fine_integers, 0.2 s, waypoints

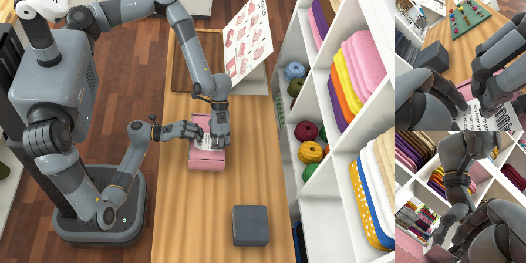R 489 -14 920, 86 -8 -50, 50 -4 86, 22, tips 17 25 124, 25 64 125, 6 63 124, -14 63 121. L 551 -24 906, -4 -4 -100, -20 98 -3, 28, tips 17 -24 124, 25 -68 125, 6 -69 125, -14 -68 121. Base. Camera 439 -703 1991, 4 55 -83, 100 1 5
48864,-1422,91953,16404,15083,8620,2195,1688,2498,12382,2501,6361,12487,560,6326,12443,-1405,6348,12091,55079,-2359,90582,3072,-30824,490,2816,1717,-2365,12407,2542,-6803,12522,560,-6859,12477,-1445,-6793,12130,0,0,0

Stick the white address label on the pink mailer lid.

48430,-1380,92024,16401,15120,8639,1694,1691,3053,12382,2518,6386,12492,560,6334,12440,-1397,6358,12088,54965,-2195,90074,3045,-30785,469,3202,1685,-2027,12456,2567,-6822,12520,560,-7044,12574,-1492,-6719,12138,-2,3,1
